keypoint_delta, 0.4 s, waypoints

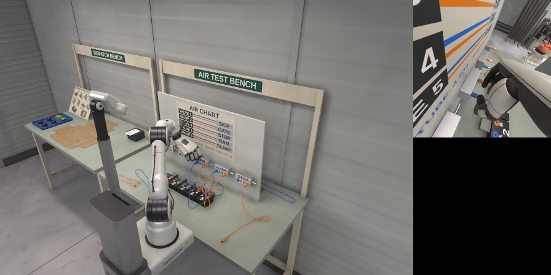R -105 1033 1666, 19 96 22, 76 0 -65, 13, tips 24 42 155, 25 91 157, 9 62 104, -14 58 91, -30 56 81. Base. Camera 2063, -1 46 89, 100 2 0

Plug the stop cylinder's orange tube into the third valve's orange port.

R487484485498500503504500497t500500500i500500500m499500502r500499502l500500503 B500500500
